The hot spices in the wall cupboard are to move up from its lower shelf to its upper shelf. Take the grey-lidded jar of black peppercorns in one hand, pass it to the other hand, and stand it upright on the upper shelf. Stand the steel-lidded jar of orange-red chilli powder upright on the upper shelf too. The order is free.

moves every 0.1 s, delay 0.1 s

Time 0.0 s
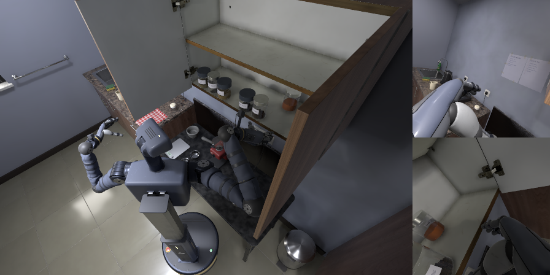C549 R559684416542544579583517447096t515488623i521606624m504606625r487607622l472604602e540701328 L352713462577540549536536414096t515512623i521394624m504394625r487393622l472396602e312781398

hold
R497496502498499500500 L504505502500502500500
R493489506496497500500 L511514504499506500500
R489482510493494500500 L519524507498510500500
R486476514490491500500 L525532510498513500500
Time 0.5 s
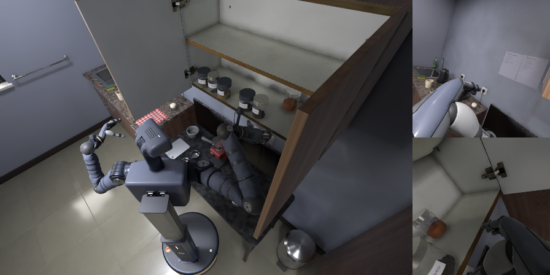C549 R557680417539548579584515449096t515488623i521606624m504606625r487607622l472604602e540698329 L356718463580541544531535412096t515512623i521394624m504394625r487393622l472396602e314783398

R484472515489489499500 L529537511497515500500
R483471515489488499500 L531539510497515500500
R483472514489487499500 L532539508497514500500
R485474514490486499500 L533539507497514500500
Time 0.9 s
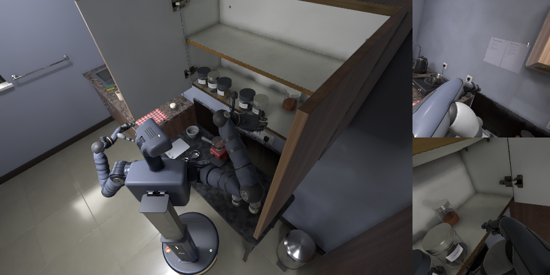C549 R549669424527561575592507461096t515488623i521606624m504606625r487607622l472604602e537685335 L369734466588542523510531406096t515512623i521394624m504394625r487393622l472396602e323792395

R487476513491486498500 L533538506497513501500
R488479512491485498500 L533538505497512501500e519512495
R490482510492485498500 L533538503497511501500e520512495
R492484508493484497500 L534539502497510502500e518510493
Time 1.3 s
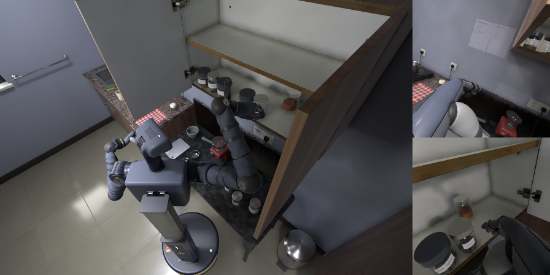C549 R543659429512571569598500482096t515488623i521606624m504606625r487607622l472604602e535676342 L384751468590543504491527404096t515512623i521394624m504394625r487393622l472396602e332799392

R494487506494483497500 L534538499497509502500e517508492
R495491505495483497500 L534537496497508502500e517508490
R497494504495484497500 L534537494497506502500e517507487
R498494505496484497500 L533534492497504502500e517506485
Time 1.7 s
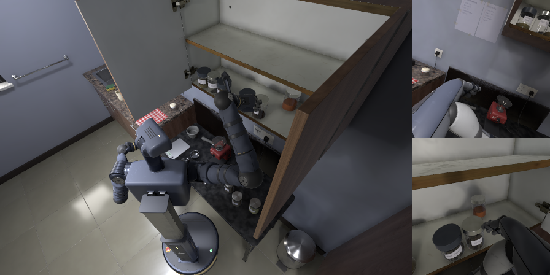C549 R539654432499578563600495508096t515488623i521606624m504606625r487607622l472604602e537675346 L399768466588545489477522405096t515512623i521394624m504394625r487393622l472396602e340803388

R497494506496483497500 L527528492498503502500e515505487
R496495507495483497500 L519520494499502502500e511503490
R496495510495483496500 L510512496
R495494512495483496500 L503505499499500501500
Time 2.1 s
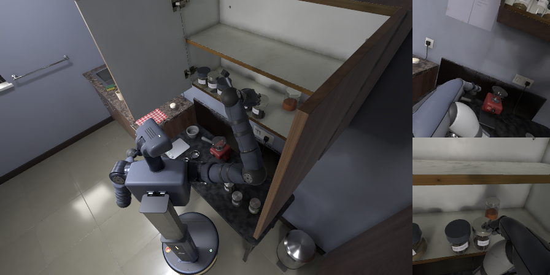C549 R538652434488582555594492533096t515488623i521606624m504606625r487607622l472604602e541676350 L410779463587547484473519406096t515512623i521394624m504394625r487393622l472396602e346805383

R495496516494484496500 L500501500
R496498521494484495500
R498500526494485495500
R501502528495487496500
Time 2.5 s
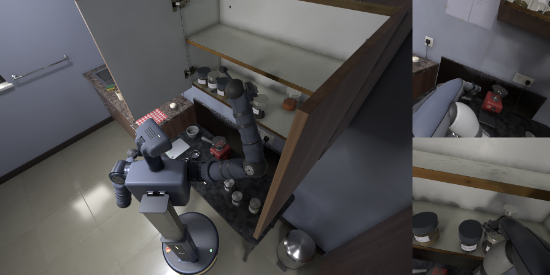C549 R536651442481588543582490556096t515488623i521606624m504606625r487607622l472604602e542673357 L410780463586548484473518406096t515512623i521394624m504394625r487393622l472396602e347805382

R502504525496489497500
R503504519497492498500
R502503511499496498500
R500501504500499499500
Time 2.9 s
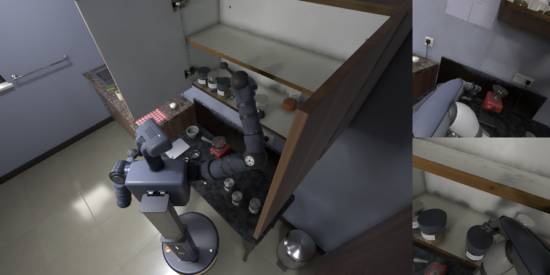C549 R537652452479592534573491568096t515488623i521606624m504606625r487607622l472604602e543671365 L410780463586548484473518406096t515512623i521394624m504394625r487393622l472396602e347805382

hold
hold
R501500501
R507506507499500500500
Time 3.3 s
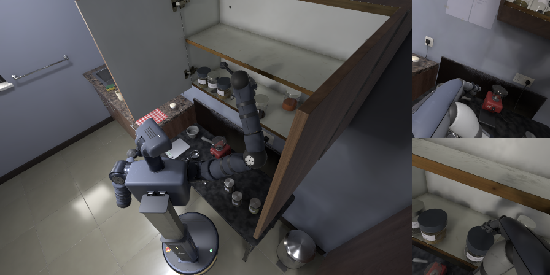C549 R537653452480592534572490568096t515488623i521606624m504606625r487607622l472604602e543671366 L410780463586548484473518406096t515512623i521394624m504394625r487393622l472396602e347805382

R514512513498500500500
R519516517497503500500
R520518518496506499500
R515517515495506499500
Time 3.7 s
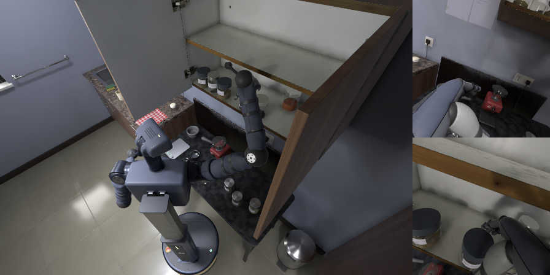C549 R543658457481593532574493567096t515488623i521606624m504606625r487607622l472604602e545672368 L410780463586548484473518406096t515512623i521394624m504394625r487393622l472396602e347805382

R508515512495505499500
R502513509496504498500
R499512507496502498500
R498512506497501498500
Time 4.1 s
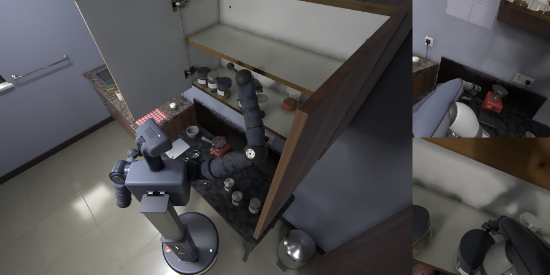C549 R547665462485595526578496562096t515488623i521606624m504606625r487607622l472604602e545671372 L410780463586548484473518406096t515512623i521394624m504394625r487393622l472396602e347805382

R499512505498501499500
R500508502
hold
hold
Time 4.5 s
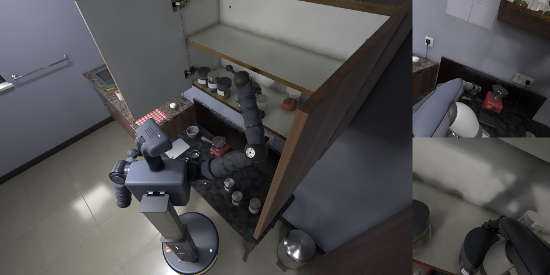C549 R547669464486596524579496561096t515488623i521606624m504606625r487607622l472604602e545671372 L410780463586548484473518406096t515512623i521394624m504394625r487393622l472396602e347805382

R499499500
hold
Rt500505501m500495500r500495500l500497502
hold
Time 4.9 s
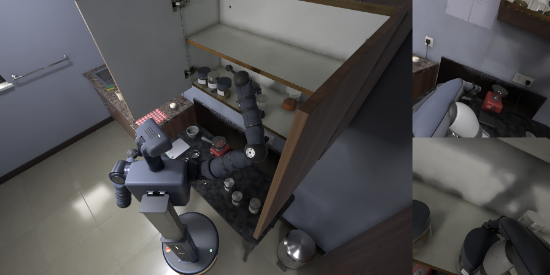C549 R546669464486596524579496561096t515488623i521606624m504606625r487607622l472604602e545671372 L410780463586548484473518406096t515512623i521394624m504394625r487393622l472396602e347805382

Rt500505501m500495500r500495500l500497502
Rt500506500m500495500r500495500l500496502
Rt500506500m500495500r500495500
Rt500505500m500495500r500495500l500497501
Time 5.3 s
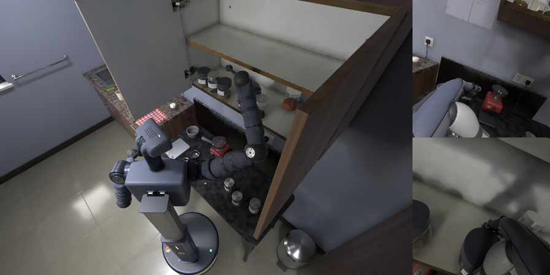C549 R546669464486596524579496561091t515496624i521606624m504599625r488599622l472599605e545671372 L410780463586548484473518406096t515512623i521394624m504394625r487393622l472396602e347805382

Rt500505500m500495500r500495500
Rt500506500m500495500r500495500
Rt500508501i500496501m500498500r500501500l500499501
Rt500518501i500491503m500495500
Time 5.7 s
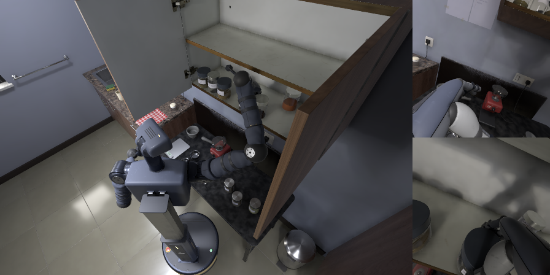C549 R546669464486596524579496561086t515500624i521606624m504596625r488593622l472597606e545671372 L410780463586548484473518406096t515512623i521394624m504394625r487393622l472396602e347805382

Rt501529499i499486504m500492500
Rt501530498i499487503m500490500
Rt500530498i499485504m500488500r500499500
Rl500499500
Rt500529497
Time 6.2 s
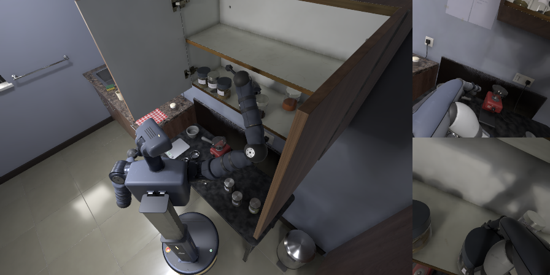C549 R546668464486596524579496561082t516503625i521603625m503596625r488595622l472596607e545671372 L410780463586548484473518406096t515512623i521394624m504394625r487393622l472396602e347805382

hold
hold
R496492500500499500500
R492484500501498501500
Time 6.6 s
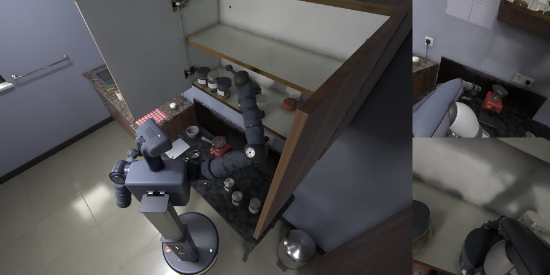C549 R546668464486596524579496561082t515502624i522602625m503595625r488595622l472595607e545671373 L410780463586548484473518406096t515512623i521394624m504394625r487393622l472396602e347805382

R484485501502497501500
R476490501502496501500t502529496i499488502m501486499r500497500l500498501
R469494497501496502500
R464496493501495502500i499489502m502486499r500496500
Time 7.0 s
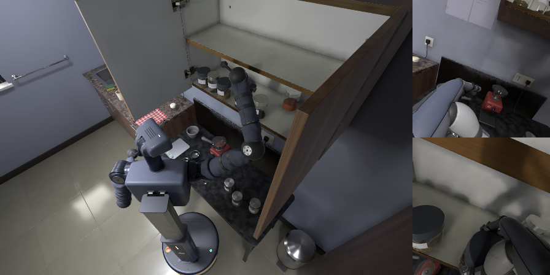C549 R538663464483595525576496565076t515505624i522598627m503594626r487594622l472594607e542668373 L410780463586548484473518406096t515512623i521394624m504394625r487393622l472396602e347805382

R461502485501490501500
R460512479501485500500t501532496i498491501m502488499r500496500
R468529480501484500500
R479543484500485500500
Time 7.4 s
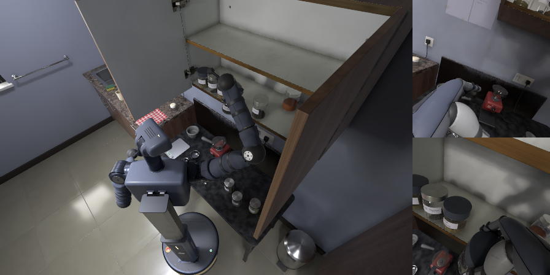C549 R521666458479595523564495577076t516505624i522597627m503593626r487593621l472593607e543669369 L410780463586548484473518406096t515512623i521394624m504394625r487393622l472396602e347805382

R486550488499487500500
R488552490499488500500
R489552493499489500500
R490553496498490499500
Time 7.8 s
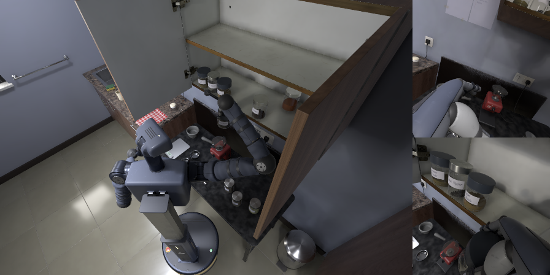C549 R514689452475595518548496588076t516505624i522597627m503593626r487593621l472593607e554685367 L410780463586548484472518406096t515512623i521394624m504394625r487393622l472396602e347805382

R492553500499491499500i497492501r501496500
R493554505499493500500
R495554510499494500500
R497553513499494500500
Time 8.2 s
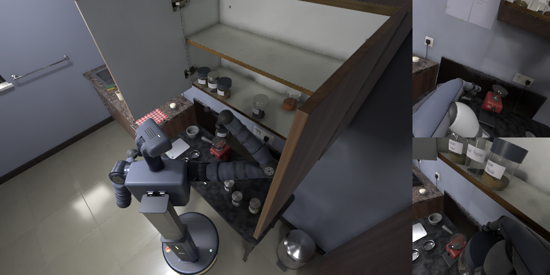C549 R511712453474595514537497593076t516504624i521597627m503593626r487593621l472593607e565705373 L410780463586548484473518406096t515512623i521394624m504394625r487393622l472396602e347805382

R496552515500495500500e506580553 Le500500501
R497552517500497500500e495580545 L501501500
R499552519499498500500e489570525 L508507500499501501500
R499551519500498500500e485560509 L518514498498501502500
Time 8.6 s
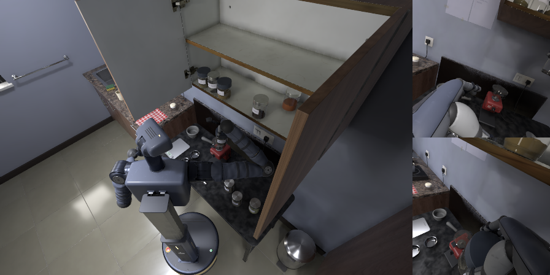C549 R509736460472595512530497595076t516504624i521597627m503593626r487593621l472593607e567738393 L411781463586548484472518406096t515512623i521394624m504394625r487393622l472396602e347805382

R500551517500498500500 L528521497498502503500
R500552515500497500500t500532496i499493501 L535527496497503504500
R499553513500497500500 L538529497497503504500
R498554511500497500500 L539530498497502504500e515504503
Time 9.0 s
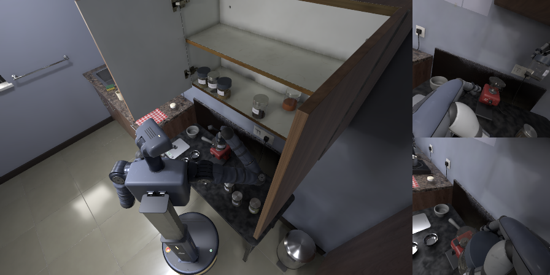C549 R509758468470595511526497596076t515504624i521598627m503593626r487593621l472593607e560762394 L424791461583552478468512406096t515512623i521394624m504394625r487393622l472396602e352807382

R496554506500497499500 L539531498498502505500e510503505
R495554501500496498500 L539531497498502505500e506501509
R494554496500496498500 L539530497498502504500e505501511
R494554492500496498500 L539531497498502504500e501501515
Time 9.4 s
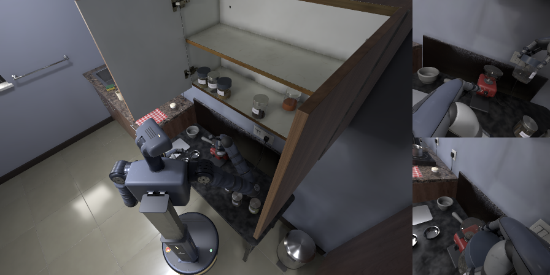C549 R507782470471595509521497598076t515504624i521598627m504593626r487593621l472593607e552777383 L441805460578556473464506407096t515512623i521394624m504394625r487393622l472396602e357808384

R493553487500496498500 L539531497499501504500e501500518
R492551483500495498500 L539532497499499504500e506501516
R491550480500495498500 L539531496499499505500e509501517
R490549478500496498500i498494501r501496501 L538531495500498506500e510500519
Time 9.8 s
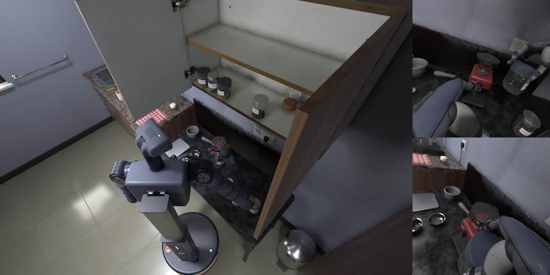C549 R504806464473596506514497599076t515504624i521598627m504593626r487593621l472593607e543784367 L459819458574560471462502407096t515512623i521394624m504394625r487393622l472396602e359808392

R490549478500497498500 L536531494501498505500e516501513
R489548478500497498500 L533529494501498504500e525503502
R489547479 L525522495501498504500
R489544480500500500500i499494501r500497500 L517515496501499503500
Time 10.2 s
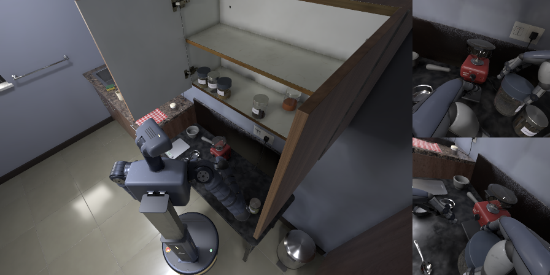C549 R499827454475597505509497600076t515505624i521598627m504593626r488593622l472593608e534786352 L474832456570566473464500407096t515512623i521394624m504394625r487393622l472396602e367809397

R490535484501502501500 L508508498
R491523490501503502500
R494511495 L499500500
R498503499500501500500
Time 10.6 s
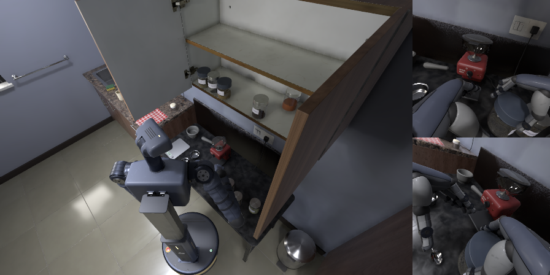C549 R495841448474596507511496599076t515505624i521598627m504593626r487593622l472593608e526787344 L477835455569567474465500406096t515512623i521394624m504394625r487393622l472396602e371810396

hold
R501500500
hold
hold
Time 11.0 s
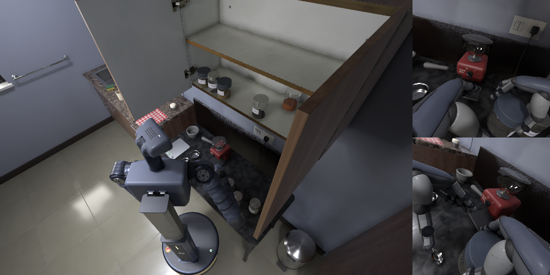C549 R495841448474596507512496599076t515505624i521598627m504593626r487593622l472593608e525787343 L477835455569567474465500406096t515512623i521394624m504394625r487393622l472396602e371810395

R498503500500500499500
R496508501500500498500
R494516501501500497500e481511499
R494522501501500496500e468515497
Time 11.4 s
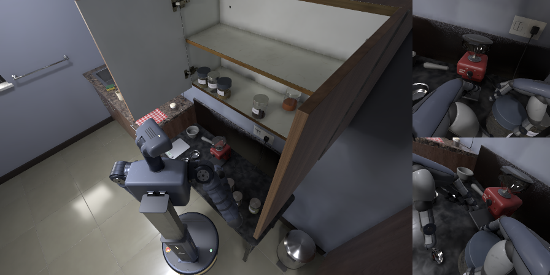C549 R494844448476597507512496599076t515505624i521598627m504593626r487593622l472593607e523788343 L477835455569567474465500406096t515512623i521394624m504394625r487393622l472396602e371810395

R495522501e470513498
R497518501500500498500e480508500
R499513500e490504500
R500509500t499532496i499495501m502488499e496502500
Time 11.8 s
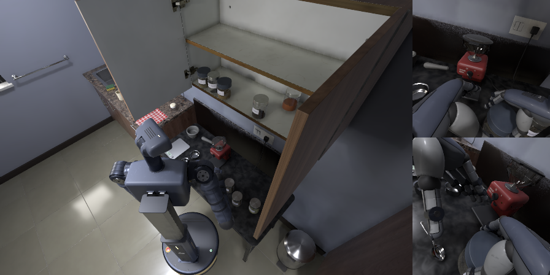C549 R492853449480598507511495599076t515505624i521598627m504593626r487593622l472593608e512793343 L477835455569567474465500406096t515512623i521394624m504394625r487393622l472396602e371809395

R501507500
R500506500
R500504499
hold
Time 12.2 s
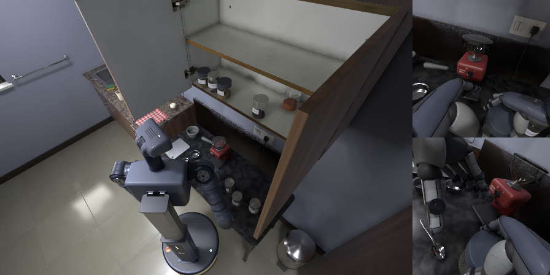C549 R492855449480598508511495599076t515505624i521598626m504594626r487594622l472593607e511794343 L477835455569567474465500406096t515512623i521394624m504394625r487393622l472396602e371809395

hold
Rt500524498i499495501m501490499
Rt500508500i500499500m500497500r500499500
R500502499t500499500i500501500m500501500r500501500l500501500
R500501499t500498500i500502499m500502500r500502500
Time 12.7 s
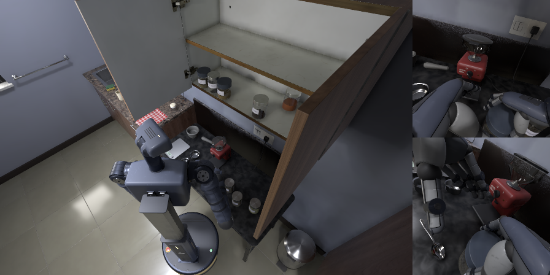C549 R492855449480598508511495599078t515504624i522599626m504594626r487594622l472593607e511794343 L477835455569567474465500406096t515512623i521394624m504394625r487393622l472396602e371809395

Rt500498500m500503500r500504500l500503499
R500499499t500497500m500504500r500505500l500504498
R501491499t500485498i499505499m500510500r500507500l501508496
R503483499t501483498i499508498r500507500l500507496
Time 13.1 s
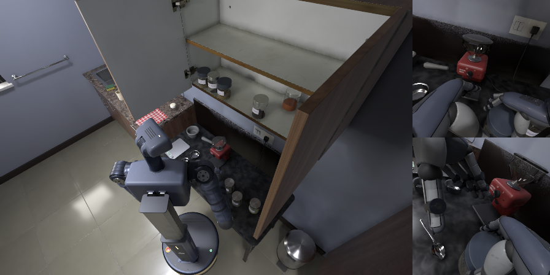C549 R492855448480598507511495599084t515499624i521598627m504599626r487599622l472596606e511794343 L477835455569567474465500406096t515512623i521394624m504394625r487393622l472396602e371809395

R505479498t500489498r500506500l499507496
R505476498t500498500i500504499r500504500
R506469499501502503500e507493495
R506463501502504507500t500502501e508492494
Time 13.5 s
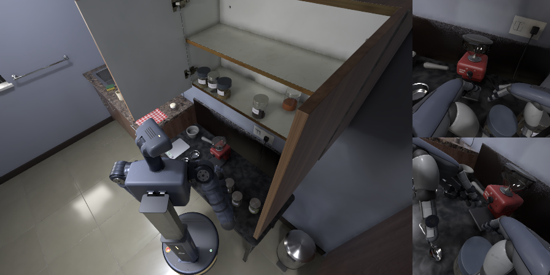C549 R494845448479597508512495599096t515486622i521606624m504606626r487606622l473601604e515792341 L477835455569567474465500406096t515512623i521394624m504394625r487393622l472396602e371809395

R503465504503506511500e507494495
R500471507504507514500e503497497
R498473511505507516500
R496471514505506517500
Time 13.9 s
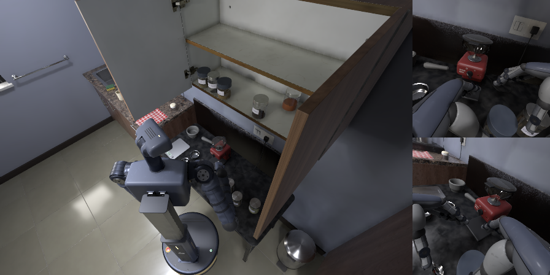C549 R495830450463592516522492597096t515488623i521604625m504606626r487607622l473601604e517789339 L477835455569567474465500406096t515512623i521394624m504394625r487393622l472396602e371810395

R496469516505505517500
R496468518506505517500
R496466519506504517500
R496466519506504517500e500508513
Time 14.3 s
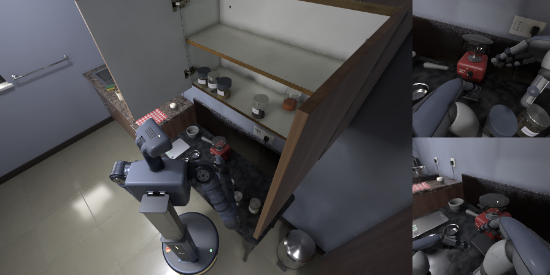C549 R492816458443578527532491594096t515488623i521604625m504606626r487607622l473601604e519790342 L477835455569567474465500406096t515512623i521394624m504394625r487393622l472396602e371810395

R495466520506504517500e497510514
R494467520506503517500e497510516
R495468520506503517500
R496469521506503517500
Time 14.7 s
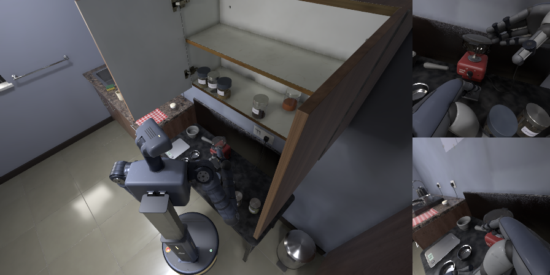C549 R489800467427558536539492592096t515488623i521604625m504606626r487607622l473601604e519794348 L477835455569567474465500406096t515512623i521394624m504394625r487393622l472396602e371809395

R495472521506503517500
R495475521506503516500
R496482522506503516500
R496489524506502517500
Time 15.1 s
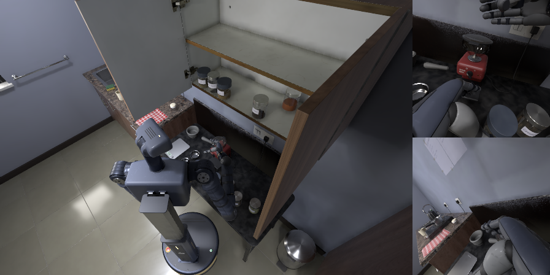C549 R487787477417534544545494589096t515488623i521604625m504606626r487607622l473601604e517799357 L477835455569567474465500406096t515512623i521394624m504394625r487393622l472396602e371809395

R497497527506500517500e490511523
R499502530504499515500
R499503526502499512500
R499503519501499508500
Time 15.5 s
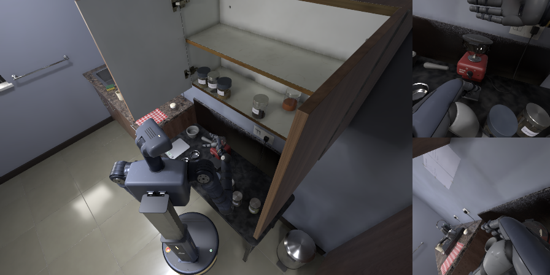C549 R486785489411510545545498589096t515488623i521604625m504606626r487607622l473601604e513803367 L477835455569567474465500406096t515512623i521394624m504394625r487393622l472396602e371810395

R499502510501500504500 L500500500
hold
R500500499500500500500
hold
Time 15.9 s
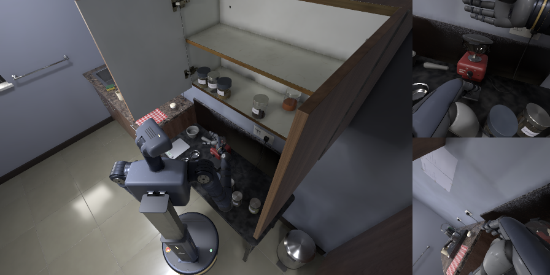C549 R486786493411505545545500589096t515488623i521604625m504606626r487607622l473601604e512805372 L477835455569567474465500406096t515512623i521394624m504394625r487393622l472396602e372810395

R500501500
L501501500
L507506497
L515513494
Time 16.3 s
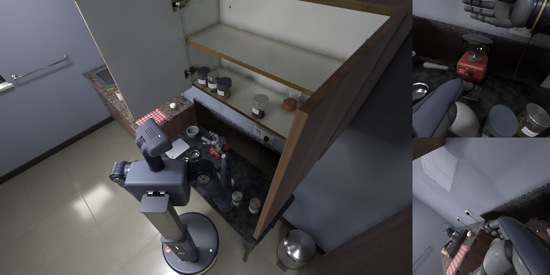C549 R486786493411505545545500589096t515488623i521604625m504606626r487607622l473601604e512805372 L478836455569567474465500406096t515512623i521394624m504394625r487393622l472396602e372810395

L520517491
L523519491
L523521491e515499503
L522521491e510498510
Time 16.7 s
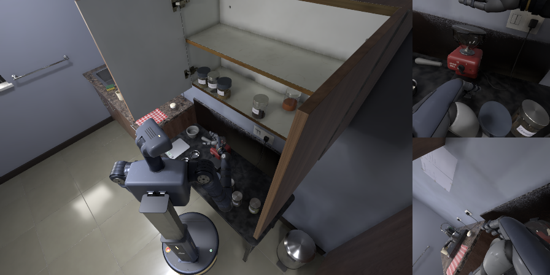C549 R486786493411505545545500589096t515488623i521604625m504606626r487607622l473601604e512805372 L487843451569567474464500407096t515512623i521394624m504394625r487393622l472396602e378810394

L517517493e507498512
L513513495e506498510
L511511496e506498509
L510510496e506498508
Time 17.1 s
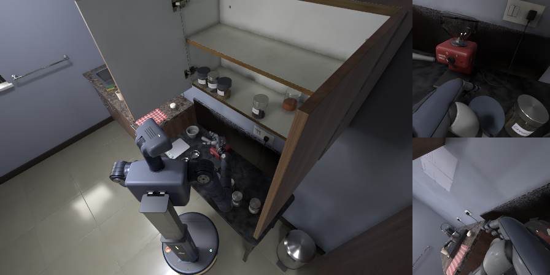C549 R486786493411505545545500589096t515488623i521604625m504606626r487607622l473601604e512805372 L494851448569567474465500406096t515512623i521394624m504394625r487393622l472396602e382809398

L509509496e506499506
L508508497e507499504
L505505498e505499502
Le502500501
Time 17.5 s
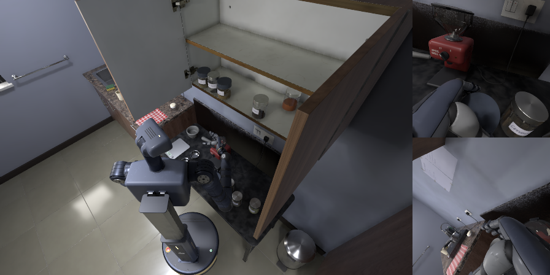C549 R486786493411505545545500589096t515488623i521604625m504606626r487607622l473601604e512805372 L498854447569567474465500406096t515512623i521394624m504394625r487393622l472396602e385808401

hold
hold
Lt500496501i500504501m500504500r500504500l500503502
Lm500505500r500505500
Lt500496501i500506501m500505500r500505500l500503502
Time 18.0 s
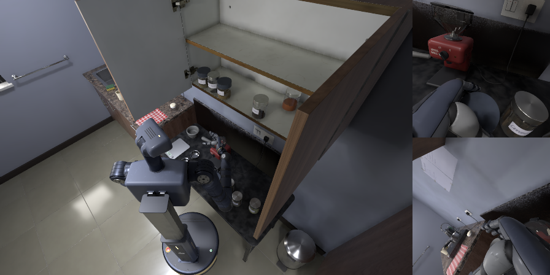C549 R486786493411505545545500589096t515488623i521604625m504606626r487607622l473601604e512805372 L498855447569567474465500406096t515510624i521397625m504396625r488396622l472397603e385808401

Lt500493500i500506500m500505500r500505500l500504502
Lt500494500i500505500m500505500r500505500
Lt500495500i500504500m500505500r500505500l500503501
Lt500495500i500505500m500505500r500505500
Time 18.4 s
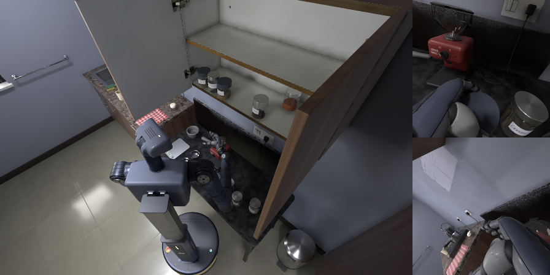C549 R486786493411505545545500589096t515488623i521604625m504606626r487607622l473601604e512805372 L498855447569567474465500406084t515502624i521404625m504402625r488402622l472402605e385808401

Lt500494500i500505500m500505500r500505500
Lt500499500i500499500m500505500r500505500l501506503
Lt500493501i500502500m500501500r500505500
Lt500481501i500508501m500504500r500502500
Lt501469499i500515501m500506500r500503500
